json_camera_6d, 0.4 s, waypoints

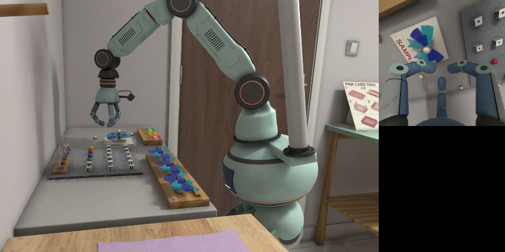R -314 -1 1187, -4 98 19, -53 13 -84, 26, tips 0 -21 133, 18 10 133, -18 10 133. Base. Camera 314, 4 -98 -19
{"arm": {"position": [-0.314, -0.001, 1.187], "rotation": [0.846, 0.135, -0.516, -0.532, 0.135, -0.836], "gripper": 0.026, "thumb": [0.000, -0.021, 0.133], "index": [0.018, 0.010, 0.133], "middle": [-0.018, 0.010, 0.133]}, "base": [0.000, 0.000, 0.000]}

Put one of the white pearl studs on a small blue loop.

{"arm": {"position": [-0.372, -0.006, 1.246], "rotation": [0.928, 0.119, -0.353, -0.369, 0.157, -0.916], "gripper": 0.025, "thumb": [0.000, -0.021, 0.133], "index": [0.018, 0.010, 0.133], "middle": [-0.018, 0.010, 0.133]}, "base": [0.000, 0.000, 0.000]}
